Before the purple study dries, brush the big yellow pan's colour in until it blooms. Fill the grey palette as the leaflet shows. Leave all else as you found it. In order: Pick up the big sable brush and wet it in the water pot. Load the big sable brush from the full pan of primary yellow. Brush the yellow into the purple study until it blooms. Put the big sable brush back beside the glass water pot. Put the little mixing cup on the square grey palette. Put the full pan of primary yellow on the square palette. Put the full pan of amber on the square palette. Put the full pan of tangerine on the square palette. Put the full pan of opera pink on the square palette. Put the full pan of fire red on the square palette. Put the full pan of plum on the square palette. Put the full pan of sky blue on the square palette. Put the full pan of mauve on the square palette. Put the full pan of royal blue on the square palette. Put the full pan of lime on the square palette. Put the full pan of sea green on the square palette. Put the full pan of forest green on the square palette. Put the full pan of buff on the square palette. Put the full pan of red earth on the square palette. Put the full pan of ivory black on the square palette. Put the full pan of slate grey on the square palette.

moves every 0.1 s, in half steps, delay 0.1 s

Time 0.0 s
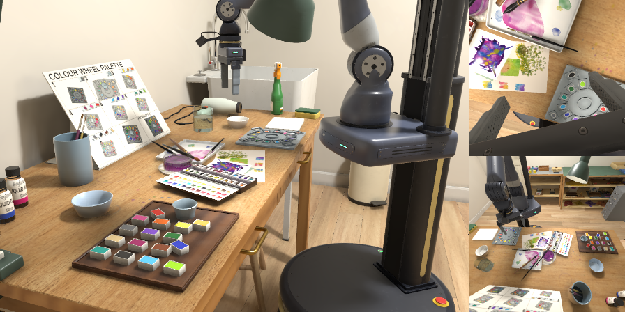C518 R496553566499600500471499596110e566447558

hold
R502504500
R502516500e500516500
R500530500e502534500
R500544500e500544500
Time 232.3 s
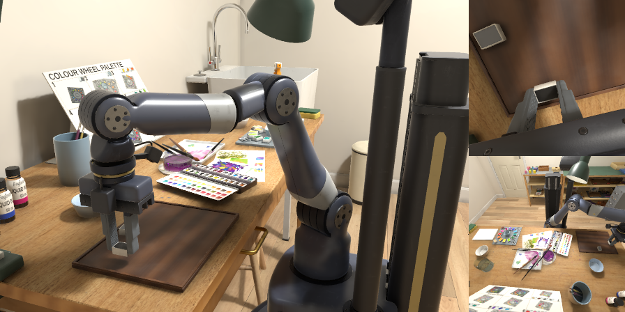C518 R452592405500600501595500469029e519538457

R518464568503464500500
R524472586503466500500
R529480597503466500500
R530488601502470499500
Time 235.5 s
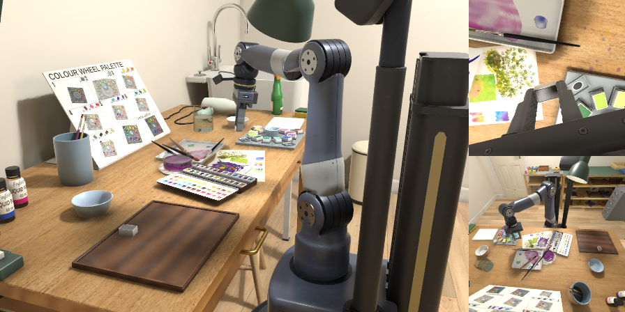C518 R504584573487599504484494599029e553524497

R515528546503470500500
R508526526503476500500
R502522510503482500500
R502514503503490500500
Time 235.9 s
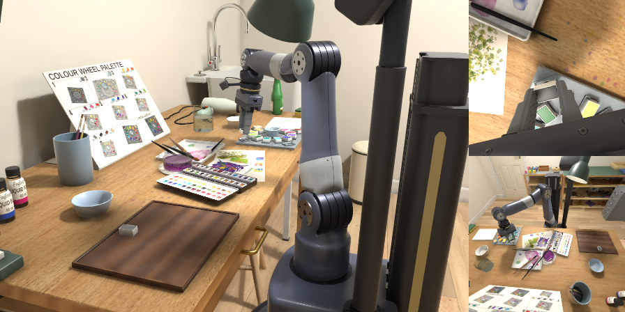C518 R508590584486599502462493592029e550526506

R501506502500496500500
R500500500
hold
hold
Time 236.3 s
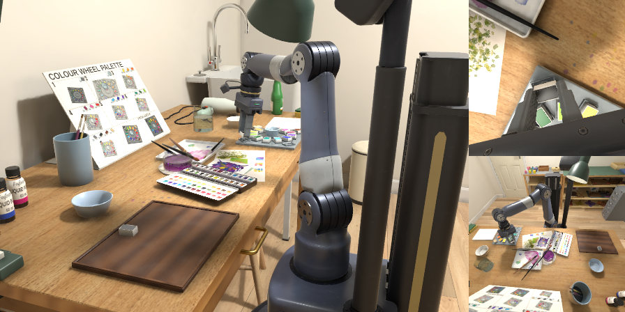C518 R508592585486599502458492590029e550526506

hold
hold
R499500498
hold
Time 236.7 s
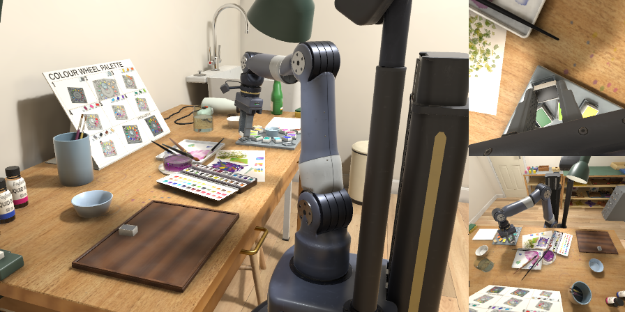C518 R508592584486599502458492590029e550526506

R500500497
hold
hold
R500506500501500502500
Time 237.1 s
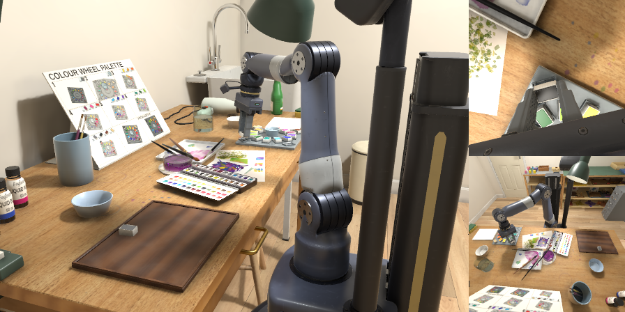C518 R508592584486599502458492590029e550526506

R500510500504500502500
R500510500
R502510499
R503506498
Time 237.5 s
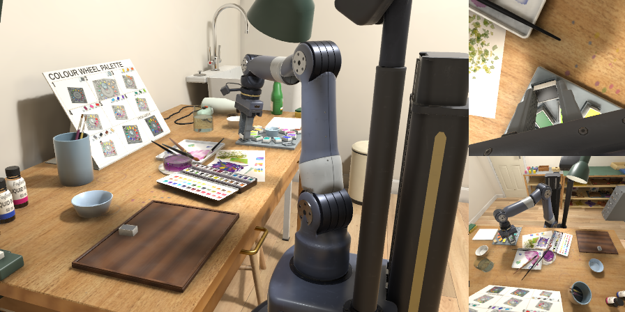C518 R508594584485599504458490590029e550525505

R505502497499500498500
R503502498498500490500
R502504499496500481500
R500506500498500480500
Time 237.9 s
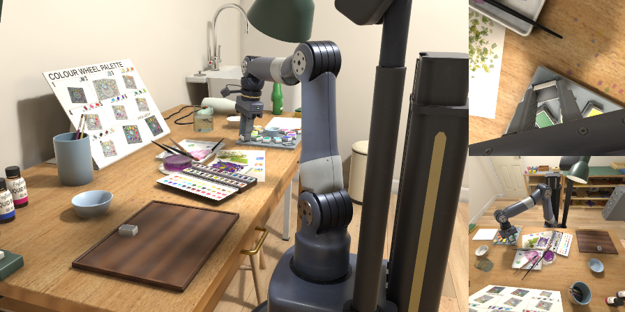C518 R509595584488599503458492590029e550526506

R500506500498502484500
R500504500499502491500
hold
hold
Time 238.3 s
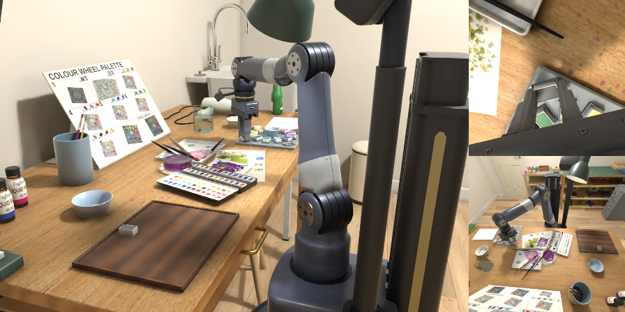C518 R509596584500600502458498591029e547526508

R500502500500500500510
R500502500500500500506
hold
hold
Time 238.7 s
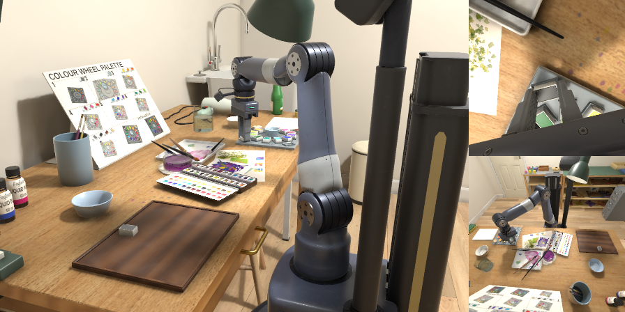C518 R509596584500600502458498591029e547526508

hold
hold
R499486496
R497462492500504500500
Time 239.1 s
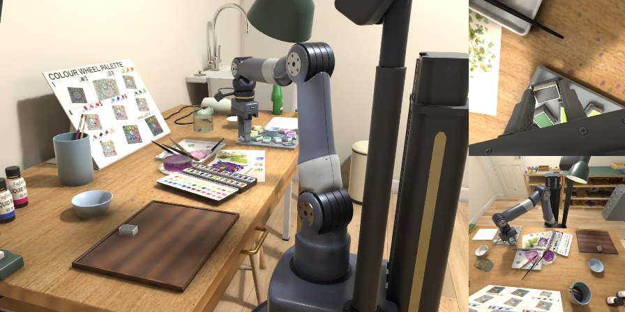C518 R509596584500600502458499591035e547527508

R489446471500510500500
R476446438498514501500
R466458414500516500500
R462474404500514500500
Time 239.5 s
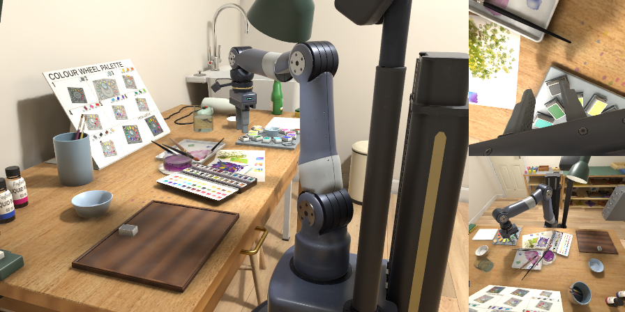C518 R506587577500600501464499593035e549525503

R461486400500510500500
R460494398498510501500
R460498398497510500500
R460500398497512500500
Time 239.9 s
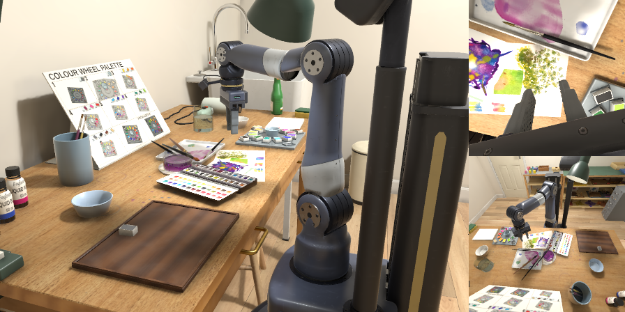C518 R498583555500600502473498596035e554524492

R460500398498512501500
R459500397500512500500
R457500398500512500500
R457500398498512501500
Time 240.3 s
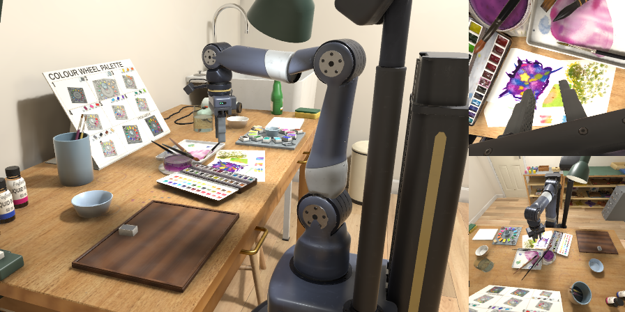C518 R489583533500600502481498598035e560524487

R459502397498512501500
R460502398497512500500
R458500400497512500500
R458500400498512501500
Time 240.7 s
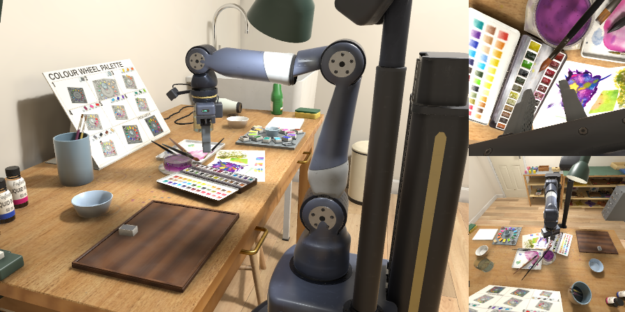C518 R480583510500600502490498600035e561524488

R457500398498512501500
R457500398498512501500
R457502398498512501500
R458500400498512501500
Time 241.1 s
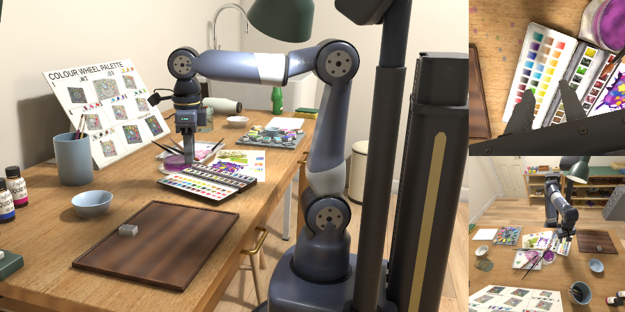C518 R471583488500600501500499600035e556524489

R456500396498512501500
R456500396498512501500
R457502398498512501500
R457502398497510500500
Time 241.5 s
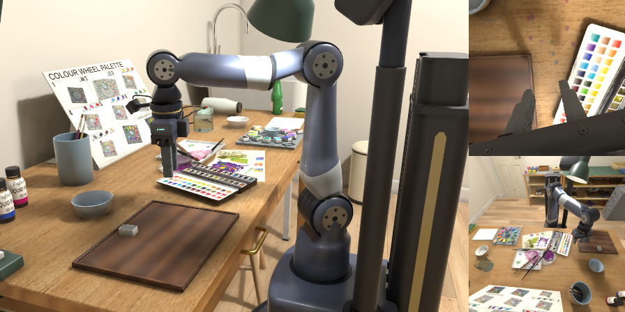C518 R463583466500600501509499600035e545525485

R457504398497510500500
R458510400498510501500
R459516404498510501500
R464522415498512501500
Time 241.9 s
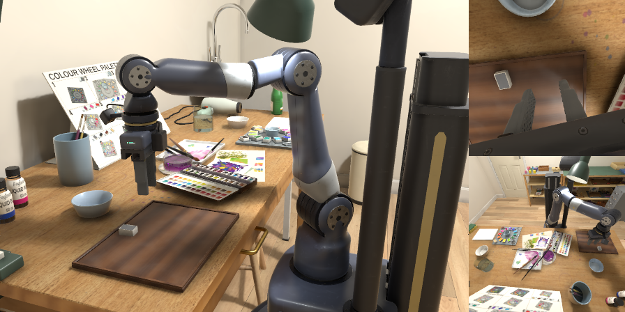C518 R454584443500600501517499599035e531528477

R474530435498512501500
R485532462498512501500
R493524483498508501500
hold
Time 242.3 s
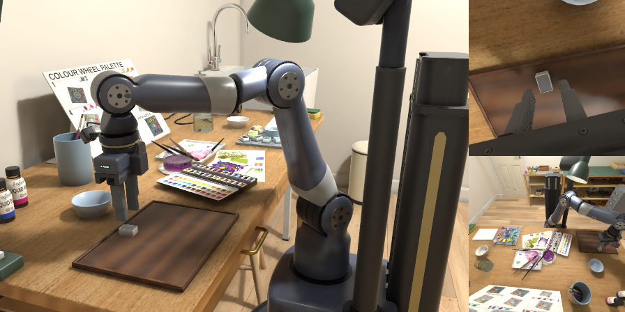C518 R448590429500600500525500597035e522533469

R500502500
hold
R501498502500500500500
R501506502
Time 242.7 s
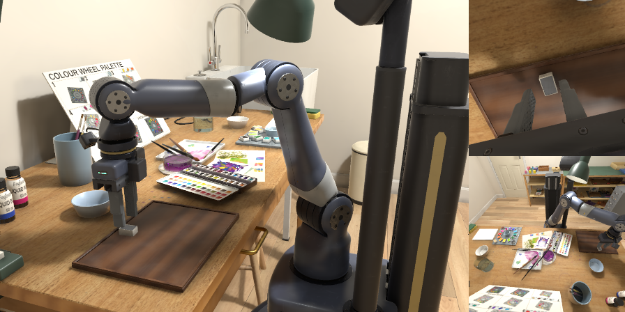C518 R448591428500600500527500596035e522533469

R501518502
R504526502
R504526502
R501518502
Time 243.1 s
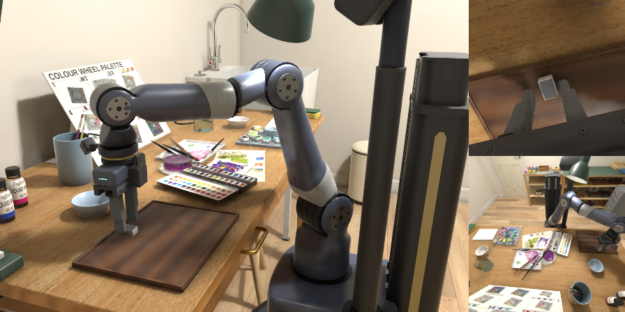C518 R448595428500600500527500596035e522533469

hold
hold
hold
hold
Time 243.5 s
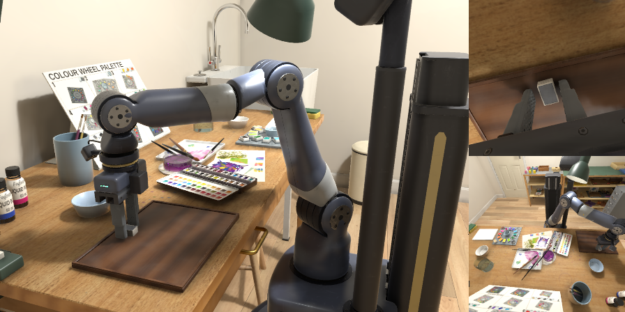C518 R448597428500600500527500596035e522533469

hold
R502498503
hold
hold
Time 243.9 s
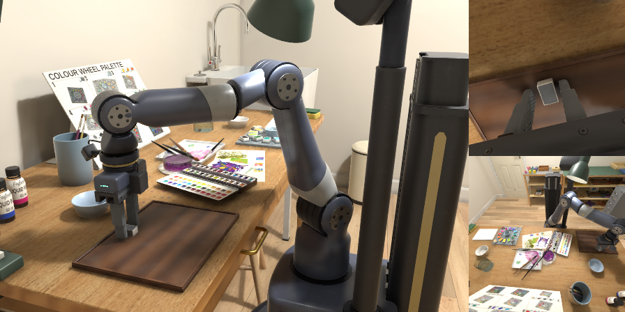C518 R448597428500600500527500596035e522533469

hold
R501498502500500500475
hold
hold
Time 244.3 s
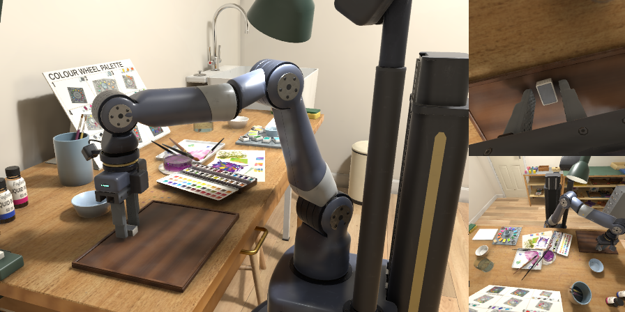C518 R448597428500600500527500596033e522533469

hold
hold
hold
R502484503
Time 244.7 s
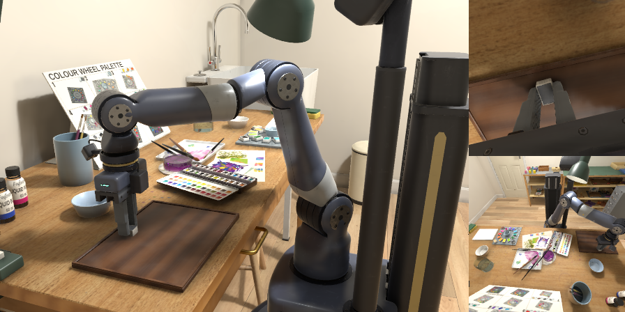C518 R448597429500600500527500596019e522533469

R505458507500496500500
R512442528502490499500
R524444562503486498500
R532454587503486498500
